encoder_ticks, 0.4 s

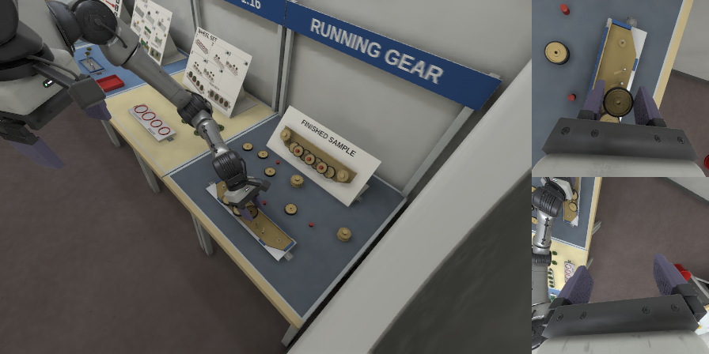R joints 109 11 -84 86 -72 97 46, 497 37 537, 2 6 -100, 51 -86 -4, 94. L joints 16 32 -21 96 19 -68 -150, 565 338 95, 57 7 -82, 12 -99 0, 47. Torso joints 459. Base. Camera 894 21 799, -44 48 -76, 70 71 5
3287,2176,1089,3022,1228,3149,2575,94,2225,2415,1811,3135,2260,1276,340,47,459,0,0,2048

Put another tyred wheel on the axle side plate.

3286,2176,1089,3023,1227,3148,2576,94,2213,2394,1805,3079,2242,1343,325,34,460,0,0,2048
